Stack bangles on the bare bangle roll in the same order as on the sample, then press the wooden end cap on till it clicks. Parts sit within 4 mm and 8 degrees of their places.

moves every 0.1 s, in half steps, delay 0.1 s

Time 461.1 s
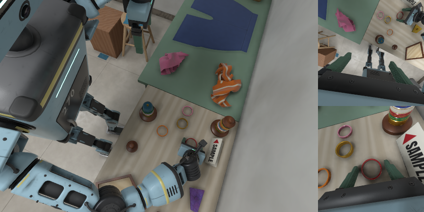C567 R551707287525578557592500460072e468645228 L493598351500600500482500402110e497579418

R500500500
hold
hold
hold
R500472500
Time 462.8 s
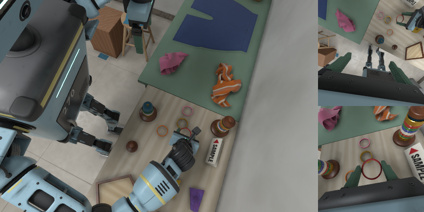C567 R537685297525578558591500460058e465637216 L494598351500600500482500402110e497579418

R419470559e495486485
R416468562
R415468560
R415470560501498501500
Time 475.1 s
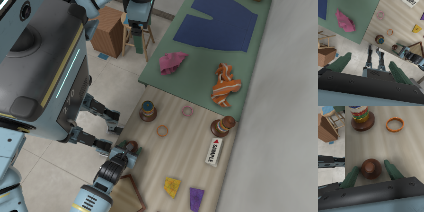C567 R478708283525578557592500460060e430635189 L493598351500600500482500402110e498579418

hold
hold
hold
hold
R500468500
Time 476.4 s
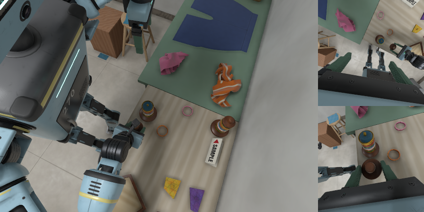C567 R488676307525578558592501460055e451631199 L493598351500600500482500402110e498579418

R532466578e572502566
R524484557e550504552
R514496535e527504533
R508500518
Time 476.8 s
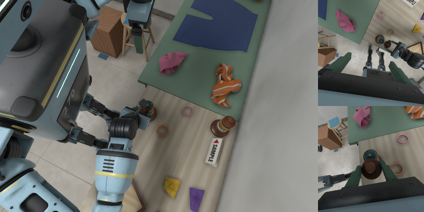C567 R492673318525578558592501460055e463631210 L494599351500600500482500402110e498579418

R503500508
R500502503
R501500501
hold
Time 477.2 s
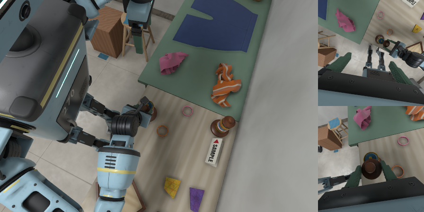C567 R493673319525578558592501460055e464631212 L493599351500600500482500402110e497579418

hold
R505502515
R513502531499500499500
R519502539
R517502537
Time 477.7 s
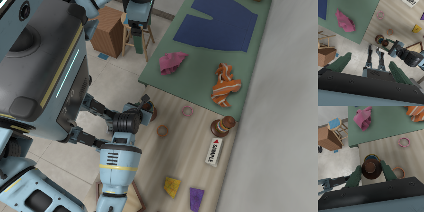C567 R494674323525578558592500460055e467633217 L493598351500600500482500402110e497579418

R511508524
R505512510
R500514503
R500512500
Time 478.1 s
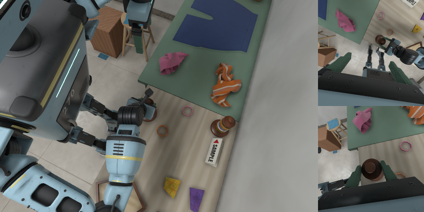C567 R497676328525578557592500460055e469635220 L493598351500600500482500402110e497579418

R500508500
R500506500
hold
hold
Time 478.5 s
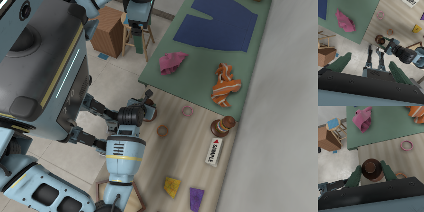C567 R496678328525578557592500460055e468635221 L493598351500600500482500402110e497579418

hold
R500506500
R500512500
R500514500
R501516499
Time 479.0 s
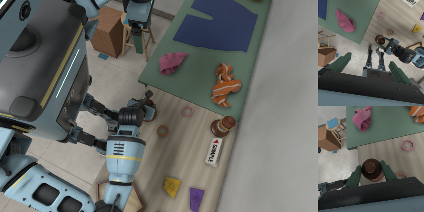C567 R496678328525578558592500460055e468636220 L493598351500600500482500402110e497579418

R501518499
hold
R503518500
hold
hold
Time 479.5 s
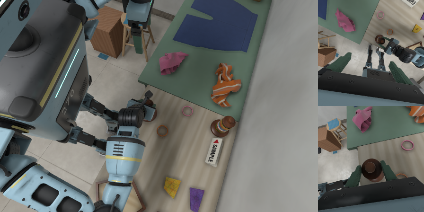C567 R496679328525577558592500460055e468637220 L493599351500600500482500402110e497579418

R501512499
R501506499e504494501
R501502499
R503498500
R503496500
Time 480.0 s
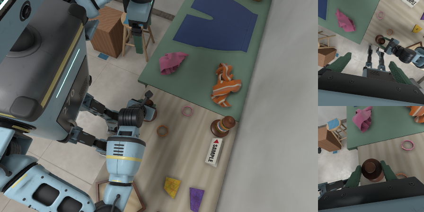C567 R496679328525578558592500460055e468636220 L493599351500600500482500402110e498579418

R501494499
hold
R499494501
hold
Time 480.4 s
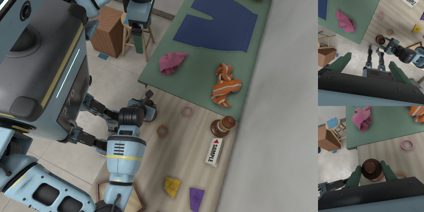C567 R497678328525578557592500460055e469635221 L493598351500600500482500402110e497579418

hold
R500502500
R500506500501500501520
hold
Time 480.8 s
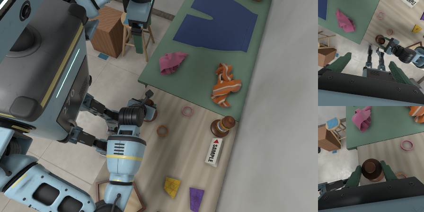C567 R497679328525578558592500460063e469636221 L493598351500600500482500402110e497579418

hold
R499502499
R497498494
R489482476
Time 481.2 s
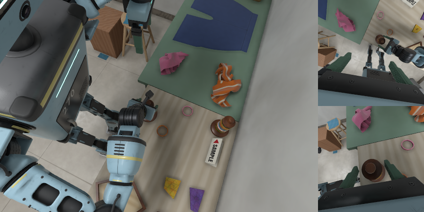C567 R496679328525578558592501460075e468636220 L493598351500600500482500402110e497579418

R481462453
R472446433
R467440424e457450425
R467444424e452448429
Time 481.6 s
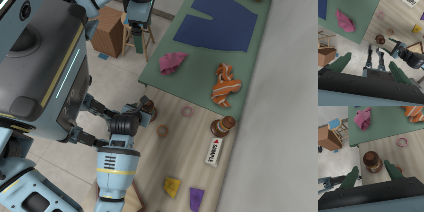C567 R491668314525578558592500460075e461628207 L493598351500600500482500402110e497579418

R472448433
R478464453
R489478474
R495490487
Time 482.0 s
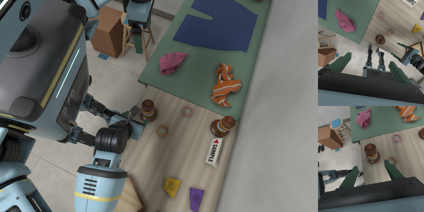C567 R486659303525578558592500460075e453621197 L493598351500600500482500402110e498579418

R498496493
hold
hold
hold
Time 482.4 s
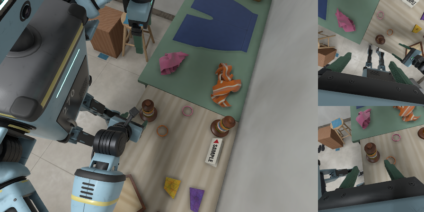C567 R486659303525578558592501460075e452621196 L493598351500600500482500402110e498579418

hold
hold
hold
hold
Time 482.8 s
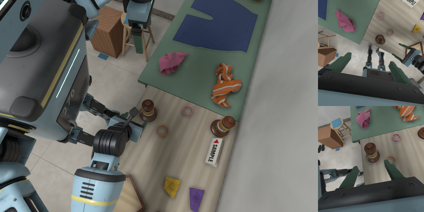C567 R486659303525578558592501460075e452621196 L493598351500600500482500402110e498579418

hold
hold
hold
hold
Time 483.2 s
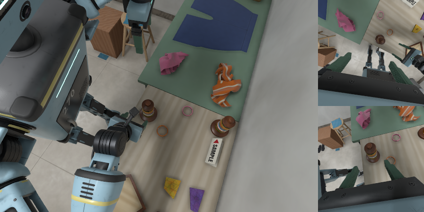C567 R486659303525578558592501460075e452621196 L493598351500600500482500402110e498579418

done
